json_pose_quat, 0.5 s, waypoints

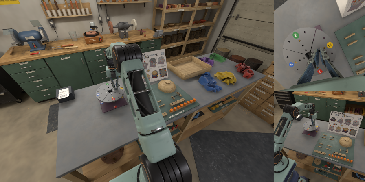R 672 -34 135, 1 0 -100, -23 -97 0, 8. Base. Camera -5 99 716, 66 -31 -68, -43 -90 0
{"arm": {"position": [0.672, -0.034, 0.135], "rotation": [0.001, -0.993, 0.118, -0.005], "gripper": 0.008}, "base": [0.000, 0.000, 0.000]}

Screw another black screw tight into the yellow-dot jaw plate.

{"arm": {"position": [0.671, -0.033, 0.133], "rotation": [0.001, -0.768, 0.640, 0.000], "gripper": 0.000}}
